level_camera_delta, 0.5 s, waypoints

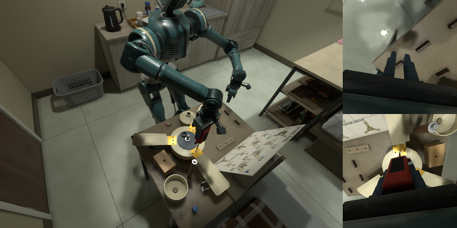R 159 586 382, 0 100 -1, -80 0 -60, 42. L 435 774 790, 1 100 1, -39 1 -92, 18. Base. Camera 1607, 3 77 64, 100 -4 0

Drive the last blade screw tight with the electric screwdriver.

R499513500500501500490 L500500500500501500500 B500500500
